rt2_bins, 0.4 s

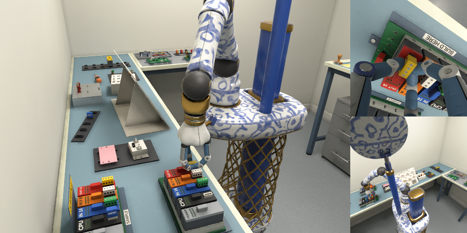R 360 398 90, 1 -2 -100, 0 100 -2, 7, tips 0 -14 145, 4 10 141, -5 9 142. Base. Camera 605 1001 578, -27 -85 -45, -95 30 0

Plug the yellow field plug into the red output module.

0 128 128 139 128 128 128 201 128 128 128 128 128 128 128 128 128 128 128 128
